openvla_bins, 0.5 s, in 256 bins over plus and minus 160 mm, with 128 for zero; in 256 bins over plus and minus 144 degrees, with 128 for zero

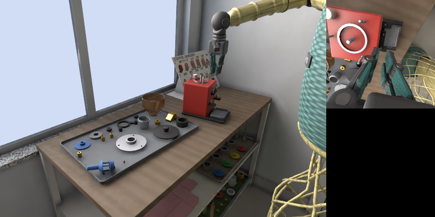R 266 -193 1100, 0 89 45, 81 26 -53, 16. Base. Camera 1327, 1 -91 -42

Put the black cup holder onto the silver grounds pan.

112 118 128 128 131 129 36 128 128 128
